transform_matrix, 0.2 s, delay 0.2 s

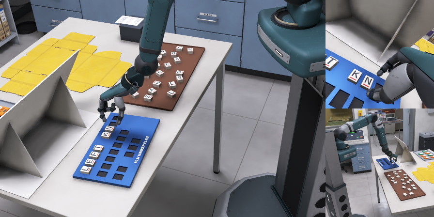R 638 -90 45, 15 24 -96, 85 -53 0, 21, tips 15 21 124, 15 72 125, 7 44 66. Base. Camera 689 1049 937, -16 -78 -61, -97 23 -5
matrix: 0.509 0.846 0.155 0.638 0.813 -0.532 0.237 -0.090 0.283 0.005 -0.959 0.045; gripper: 0.021; thumb: 0.015 0.021 0.124; index: 0.015 0.072 0.125; middle: 0.007 0.044 0.066
base: 0.000 0.000 0.000

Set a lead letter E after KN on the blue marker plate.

matrix: 0.648 0.732 0.207 0.584 0.700 -0.681 0.215 -0.175 0.299 0.006 -0.954 0.049; thumb: 0.015 0.022 0.124; index: 0.015 0.072 0.126; middle: 0.007 0.043 0.072
